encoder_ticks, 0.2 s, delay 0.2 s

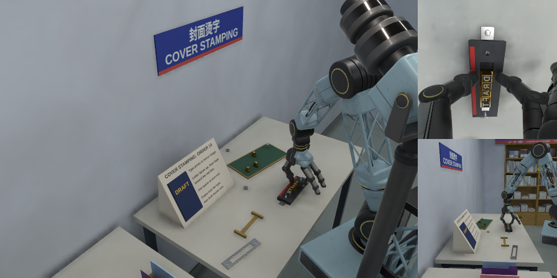R joints -25 17 -35 132 13 38 138, 501 -55 43, -5 -2 -100, -93 -37 6, 28, tips 0 -27 176, 30 111 167, 0 24 178, -30 111 167. Torso joints 404. Base. Camera -398 897 1067, 74 -41 -53, -49 -87 -2
1759,2241,1646,3547,2200,2478,3623,28,0,-27,176,30,111,167,0,24,178,-30,111,167,404,0,0,2048

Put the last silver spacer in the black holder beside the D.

1743,2214,1635,3527,2157,2519,3625,29,0,-28,175,30,124,158,0,25,178,-30,124,158,404,0,0,2048
